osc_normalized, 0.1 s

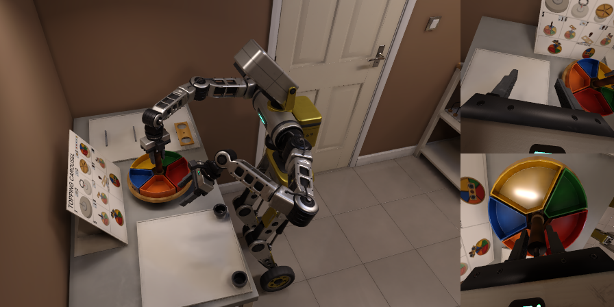R 556 0 158, 1 -1 -100, -90 -44 0, 36. L 495 283 237, 72 -5 -69, -8 -100 0, 76. Base. Camera 579 1116 1188, -21 -71 -68, -97 26 3

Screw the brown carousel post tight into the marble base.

[-0.002, 0.000, 0.000, 0.001, -0.002, 0.330, 0.34, 0.000, 0.000, 0.000, 0.000, 0.000, 0.000, -0.38, 0.000, 0.000, 0.000]
